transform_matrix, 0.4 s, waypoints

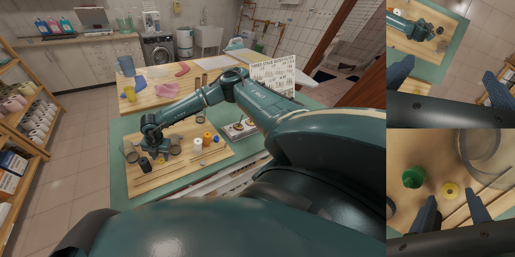R 443 -104 43, 1 1 -100, -67 -74 -1, 46. L 416 28 569, 0 0 -100, 0 100 0, 110. Base. Head -34 46. Camera 96 -46 561, 57 -39 -72, -57 -82 0
right matrix: 0.739 -0.674 0.009 0.443 -0.674 -0.739 0.009 -0.104 0.000 -0.012 -1.000 0.043; gripper: 0.046
left matrix: -1.000 -0.002 0.000 0.416 -0.002 1.000 -0.001 0.028 0.000 -0.001 -1.000 0.569; gripper: 0.110
base: 0.000 0.000 0.000
head: -0.601 0.800

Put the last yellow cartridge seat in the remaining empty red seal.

right matrix: 0.739 -0.674 0.005 0.443 -0.674 -0.739 0.002 -0.104 0.002 -0.005 -1.000 0.021
left matrix: -1.000 -0.002 0.001 0.416 -0.002 1.000 -0.001 0.028 -0.001 -0.001 -1.000 0.569
base: 0.000 0.001 -0.001
head: -0.598 0.797
